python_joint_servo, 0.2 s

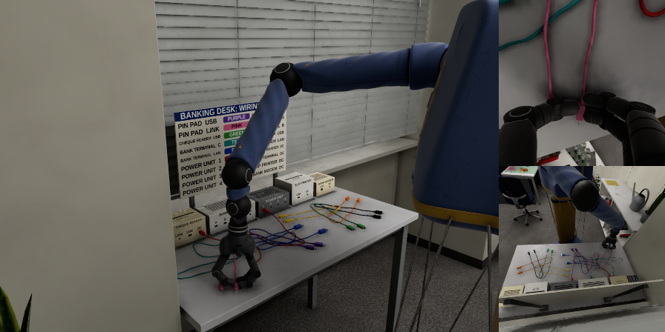R joints 87 2 -126 93 -49 -5 -35, 649 153 4, 1 10 -100, -83 -56 -6, 4, tips 0 -15 157, 15 10 159, -15 13 160. Torso joints 858. Camera 118 1081 721, 44 -85 -29, -89 -45 -2
arm.servo_j([1.517, 0.039, -2.192, 1.614, -0.855, -0.091, -0.611])
arm.gripper.move(0.004)
arm.move_thumb(0.000, -0.015, 0.157)
arm.move_index(0.015, 0.010, 0.159)
arm.move_middle(-0.015, 0.013, 0.160)
torso.move(0.858)

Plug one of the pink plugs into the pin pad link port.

arm.servo_j([1.519, 0.039, -2.190, 1.615, -0.861, -0.085, -0.609])
arm.gripper.move(0.000)
arm.move_thumb(0.000, -0.002, 0.150)
arm.move_index(0.015, 0.000, 0.153)
arm.move_middle(-0.015, 0.001, 0.154)
